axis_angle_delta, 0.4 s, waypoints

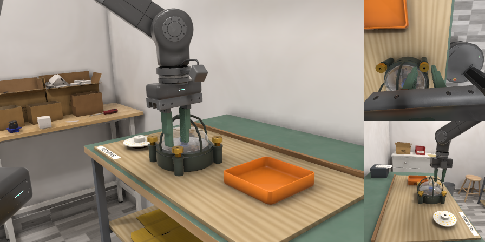R 542 66 91, 0 0 -100, -74 -68 0, 31. Camera 616 -608 298, -9 97 -24, 100 8 -5

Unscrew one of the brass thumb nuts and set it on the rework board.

position: 0.0 0.0 -0.4; rotation: 0.00 -0.01 -1.00 54.1
